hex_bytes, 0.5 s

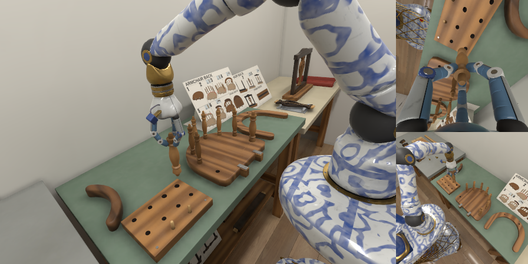R -110 309 536, 0 100 0, -72 0 69, 19, tips 0 -17 146, 15 8 146, -15 9 146. Base. Camera 537, -4 47 88, 100 9 0

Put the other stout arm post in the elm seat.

29B6368357EE8147FFF84800800800800800800800800800800800800
